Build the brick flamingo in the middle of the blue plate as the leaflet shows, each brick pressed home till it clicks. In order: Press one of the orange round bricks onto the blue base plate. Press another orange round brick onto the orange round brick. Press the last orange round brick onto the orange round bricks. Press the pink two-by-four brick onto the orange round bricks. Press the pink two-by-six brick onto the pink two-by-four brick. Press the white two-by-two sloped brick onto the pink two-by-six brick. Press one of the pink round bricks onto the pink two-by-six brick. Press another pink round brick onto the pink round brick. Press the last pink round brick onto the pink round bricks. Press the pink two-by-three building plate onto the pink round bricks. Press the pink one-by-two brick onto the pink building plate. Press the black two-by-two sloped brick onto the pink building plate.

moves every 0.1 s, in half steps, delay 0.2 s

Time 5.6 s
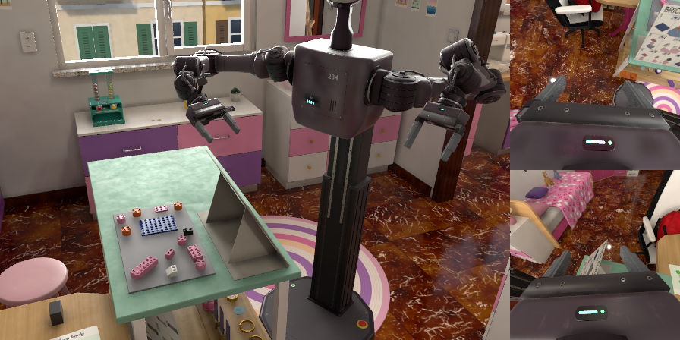C527 R477642573555551434423502436080e454615698 L614629527456582464450510586110e682605610

R437558513508536507500
R437560513510534506500
R437560513509534504500
R435558514509536504500
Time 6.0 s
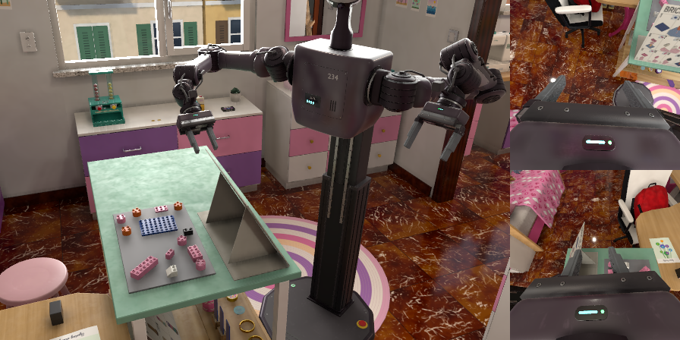C527 R463655574534558426409501459050e457613704 L614629527456583464450510586110e682605610

R436558516511536503500
R438558515510534502500
R438560515510534502500
R438560515512534501500
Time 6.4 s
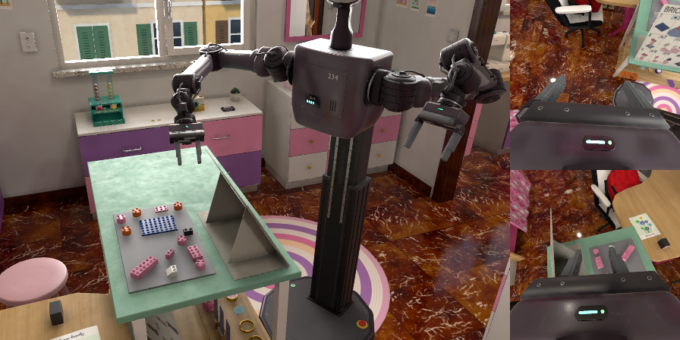C527 R449667576513564425401501485050e458613705 L614629527456583464450510586110e682605610

R438558515512534501500
R439560517512534501500
R439558517511536499500
R440558519511536499500
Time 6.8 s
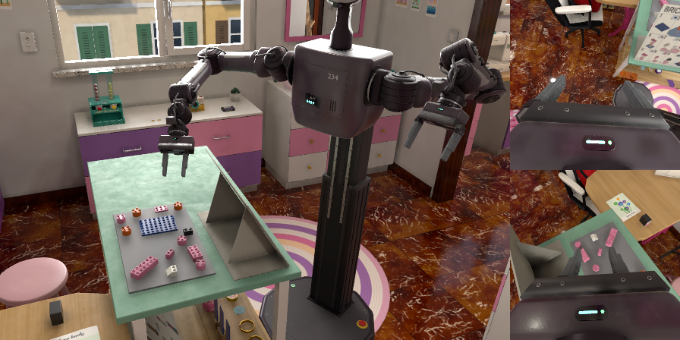C527 R435680579493571430401501511050e457617703 L614629527456583464450510586110e682605610

R440558519511534499500
R440558519510534497500
R441560518510534497500
R441560518510534497500
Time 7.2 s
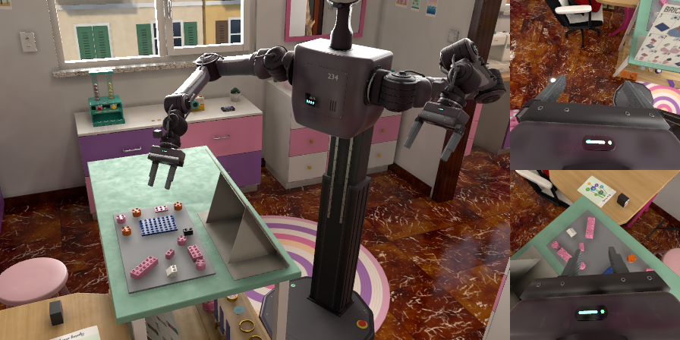C527 R421692582477577440407501537050e455622698 L614629527456582464450510586110e682605610

R442560520509534495500
R442558520508534494500 L497498506
R444560519508534494500
R446560518510534493500
